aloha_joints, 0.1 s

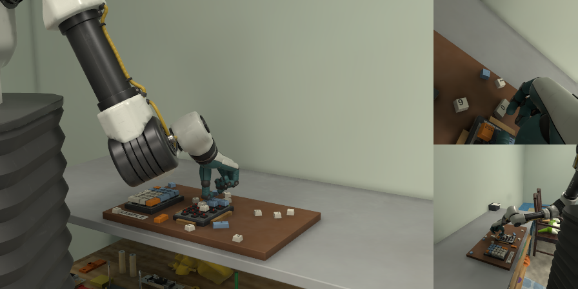R joints -13 26 98 -3 -53 46, 385 -424 45, 5 -3 -100, 85 -52 6, 14, tips 17 26 105, 17 67 108, 7 43 74, -10 40 66, -21 39 59. Torso joints 447. Base. Camera -940 -506 485, 97 6 -22, 6 -100 -1
[-0.223, 0.450, 1.711, -0.046, -0.923, 0.798, 0.14, 0.017, 0.026, 0.105, 0.017, 0.067, 0.108, 0.007, 0.043, 0.074, -0.010, 0.040, 0.066, -0.021, 0.039, 0.059, 0.447, 0.000, 0.000, 0.000]

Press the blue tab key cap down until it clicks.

[-0.218, 0.436, 1.675, -0.057, -0.894, 0.795, 0.15, 0.018, 0.026, 0.106, 0.017, 0.067, 0.108, 0.007, 0.043, 0.074, -0.010, 0.040, 0.066, -0.021, 0.039, 0.059, 0.447, 0.000, 0.000, 0.000]
